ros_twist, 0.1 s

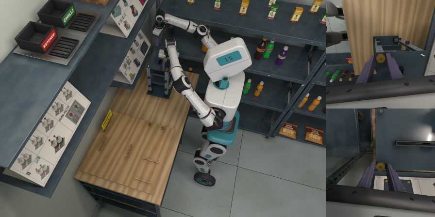R 603 -335 335, 9 -5 -99, 11 99 -4, 35. L 460 -103 334, 9 -5 -99, 98 16 9, 34. Base. Camera 77 1092 1727, 18 -52 -83, -95 -32 -1

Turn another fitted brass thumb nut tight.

right_twist: {linear: {x: 0.000, y: 0.000, z: 0.000}, angular: {x: 0.00, y: 0.00, z: 0.00}}
right_gripper: {position: 0.001}
left_twist: {linear: {x: 0.000, y: 0.000, z: 0.000}, angular: {x: 0.00, y: 0.00, z: 0.00}}
left_gripper: {position: 0.002}
cmd_vel: {linear: {x: 0.000, y: 0.000}, angular: {z: 0.00}}
